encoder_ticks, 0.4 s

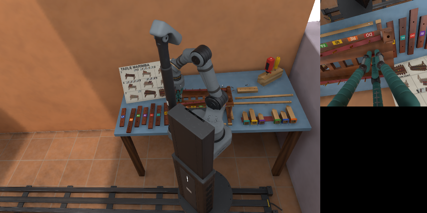R joints -31 -68 14 121 -13 53 8, 152 371 180, -1 0 -100, -97 25 1, 13. Torso joints 746. Base. Camera -547 -501 1329, 36 58 -73, 75 -64 -15
1701,1278,2206,3421,1895,2650,2143,13,746,0,0,2048

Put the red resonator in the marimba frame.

1701,1278,2208,3421,1895,2648,2144,26,746,0,0,2048
